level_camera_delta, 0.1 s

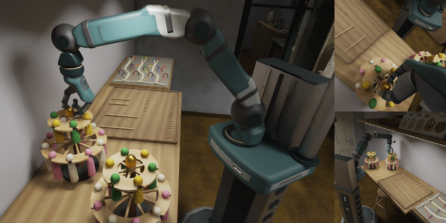R -293 388 631, -60 80 6, 79 60 -7, 14, tips 15 25 124, 15 66 125, 6 43 73. Base. Camera 658, 3 51 86, 100 -6 0

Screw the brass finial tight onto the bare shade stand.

R500500500500502500486t501507499i501494499m500500497 B500500500
